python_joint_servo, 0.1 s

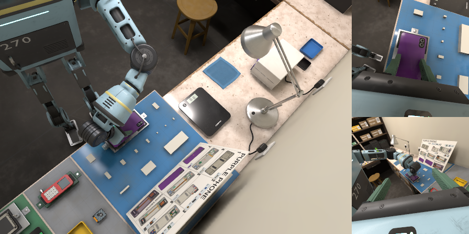R joints 37 52 15 128 -64 75 -23, 374 -241 395, 29 92 -27, 95 -31 -2, 110. L joints 89 14 -97 79 -110 112 172, 451 158 39, -14 58 -80, 97 24 0, 50. Torso joints 478. Base. Camera 810 57 1027, -28 29 -91, 50 86 12
right.servo_j([0.648, 0.902, 0.262, 2.226, -1.118, 1.302, -0.402])
right.gripper.move(0.110)
left.servo_j([1.545, 0.241, -1.699, 1.383, -1.927, 1.954, 3.006])
left.gripper.move(0.050)
torso.move(0.478)
base.move(0.000, 0.000, 0.000)

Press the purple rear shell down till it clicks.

right.servo_j([0.658, 0.904, 0.256, 2.222, -1.117, 1.300, -0.401])
left.servo_j([1.527, 0.255, -1.678, 1.398, -1.950, 1.944, 3.006])
